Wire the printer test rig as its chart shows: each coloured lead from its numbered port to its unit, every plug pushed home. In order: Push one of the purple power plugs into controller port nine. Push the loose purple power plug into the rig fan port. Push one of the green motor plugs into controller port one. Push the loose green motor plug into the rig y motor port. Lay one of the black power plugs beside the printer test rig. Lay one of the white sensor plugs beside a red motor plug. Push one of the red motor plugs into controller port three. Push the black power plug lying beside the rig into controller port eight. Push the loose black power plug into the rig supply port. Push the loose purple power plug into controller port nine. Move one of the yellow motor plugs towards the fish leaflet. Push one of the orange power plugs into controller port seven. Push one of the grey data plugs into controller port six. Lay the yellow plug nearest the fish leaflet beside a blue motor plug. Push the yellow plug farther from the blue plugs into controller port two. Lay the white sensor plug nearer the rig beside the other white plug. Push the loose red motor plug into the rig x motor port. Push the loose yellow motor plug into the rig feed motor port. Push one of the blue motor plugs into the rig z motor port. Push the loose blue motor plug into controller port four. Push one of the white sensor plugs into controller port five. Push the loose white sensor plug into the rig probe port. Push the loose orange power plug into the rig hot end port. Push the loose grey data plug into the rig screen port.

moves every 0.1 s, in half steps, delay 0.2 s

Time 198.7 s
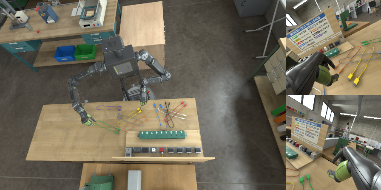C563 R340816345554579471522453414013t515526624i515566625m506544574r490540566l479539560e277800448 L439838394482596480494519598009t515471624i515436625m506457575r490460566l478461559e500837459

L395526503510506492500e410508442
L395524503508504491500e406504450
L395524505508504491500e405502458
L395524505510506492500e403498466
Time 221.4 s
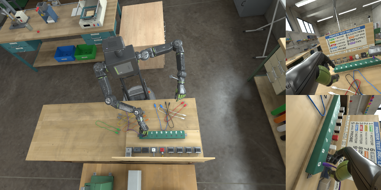C563 R444850322460560431586499449022t515528624i524566625m506565625r490540566l479539559e373815399 L525816391466578448479547586013t515473625i516433626m507457574r490460566l478461559e535776511

hold
R499506504t500504500i500496500m500495500
R499512506
Rt500504500i500496500m500495500
R498500502t500504500i500495500m500495500
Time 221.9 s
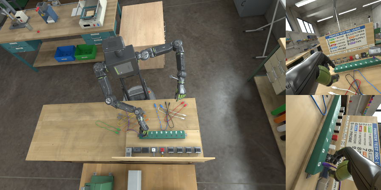C563 R444850322460558429586498449020t515529624i524565625m506564625r490540566l479539559e373816400 L525816391466578448479547586013t515473625i516433626m507457574r490460566l478461559e535776511

Rm500495500
Rt500503500i500495500m500495500
Rt500504500i500495500m500495500
Ri500495500m500495500
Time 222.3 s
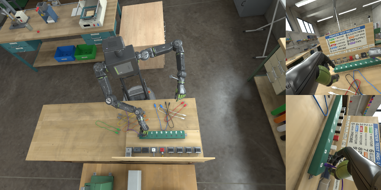C563 R444852323460559430586498449009t515534624i524559625m506557625r490540566l479539559e373817400 L525816391466578448479547586013t516473625i516433626m507457574r490460566l478461559e535776511

Rt500499500i500495500m500500499
Ri500495500m500501499
Ri500494499
Rt500504499i499498499m500498499
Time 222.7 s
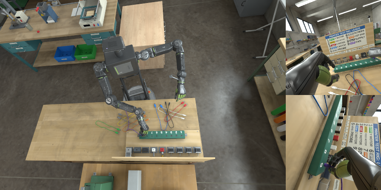C563 R445852323460559429586498450004t515535625i524553626m507555626r490540566l479539559e373816400 L525816391466578448479547586013t515473625i516433626m507457574r490460566l478461559e535776511

Rt500508498i498498498m500496499r500500498l500500498
Rt500506499r500500497
Rt500505498l500500497
R494498499t501505499m499497499r500500497
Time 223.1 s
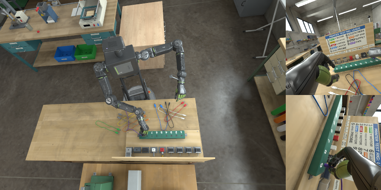C563 R445852323460559430586498450000t515537624i523550625m507554625r490540565l479539558e373817400 L525816391466578448479547586013t516473625i516433626m507457574r490460566l478461559e535776511

Rr500500497l501501498
Rt501505499r500500497l501501498
R496498501i500498500r500501498l500501498
hold
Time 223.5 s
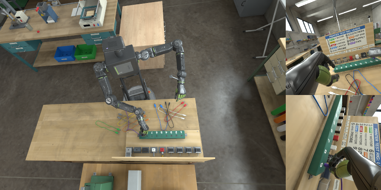C563 R444852323460559429586498450000t515539624i523550624m506554625r490540561l479540556e373816400 L525816391466578448479547586013t516473625i516433626m507457574r490460566l478461559e535776511

R496502501m500496498
R492510500t501505498r500500501l500500501
R491516502
R489522502r500500502
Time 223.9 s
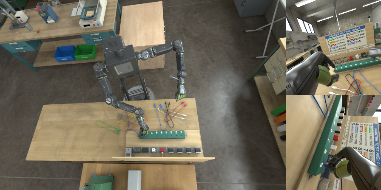C563 R444852323460558429586498450000t515539624i523549625m506554625r490541560l479540554e373817400 L525816391466578448479547586013t515473625i516433626m507457574r490460566l478461559e535776511

R489528502t502505499
R487534501502502500500
R487538501
hold
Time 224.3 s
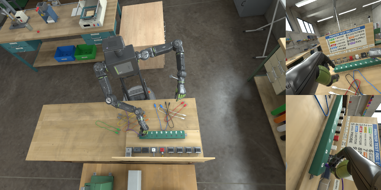C563 R444853323461557428587497450000t512539623i523549625m506554625r490541561l478540555e373817400 L525816392466578448479547586013t516473625i516433626m507457574r490460566l478461559e535776511

R488528500
R491506494
R493494494
R495490495e504486493
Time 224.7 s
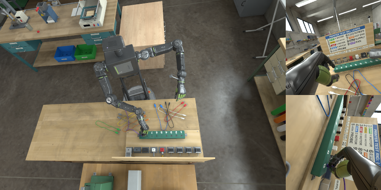C563 R445854323460557428586497450000t513539624i523549625m506556625r490541562l478540555e373818401 L526816392466578448479547586013t516473625i516433626m507457574r490460566l478461559e535777511

R495490495
hold
hold
hold
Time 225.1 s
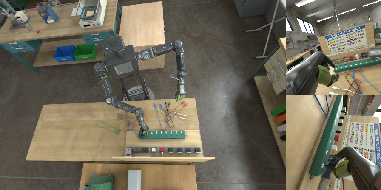C563 R444853323460558430586498449000t515539624i523549625m506555626r490541562l478540555e373816400 L525816391466578448479547586013t516473625i516433626m507457574r490460566l478461559e535777511

hold
Rt499503499i500499500m500497499
Rt499500500i500499500m500499500
Rt500498500i500502500m500502500
Rt500496500i500505500m500504500
Rt500489500i501514500m500511499r500500501l500500501
Rt499486500i501517500m500511499r500500502l500500502
